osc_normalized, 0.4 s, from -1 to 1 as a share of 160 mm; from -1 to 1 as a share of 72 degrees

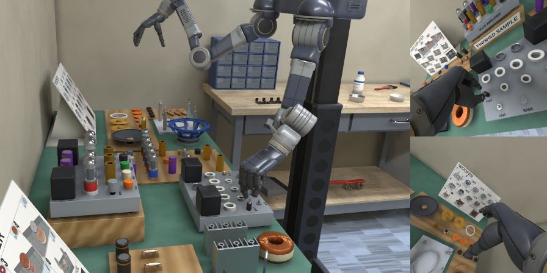R 541 -376 375, 0 0 -100, 100 0 0, 96, tips 15 -12 123, 21 106 124, 4 106 125, -13 107 122, -28 104 102. L 376 540 92, 3 1 -100, -98 -17 -3, 3, tips 15 -34 125, 15 -61 126, 6 -44 66, -10 -43 58, -22 -41 52. Base. Camera 774 1480 595, -25 -91 -33, -97 25 6

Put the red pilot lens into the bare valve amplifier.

[0.000, 0.000, 0.000, 0.000, 0.000, 0.000, -1.00, 0.000, 0.000, 0.000, 0.000, 0.000, 0.000, 0.000, 0.000, 0.000, 0.000, 0.000, 0.000, 0.000, 0.000, 0.000, 0.001, -0.002, 0.097, 0.000, 0.000, 0.000, 0.86, 0.000, 0.000, 0.000, 0.002, 0.009, -0.006, 0.000, -0.002, 0.008, 0.001, 0.011, 0.033, 0.005, 0.013, 0.029, 0.000, 0.000, 0.000]
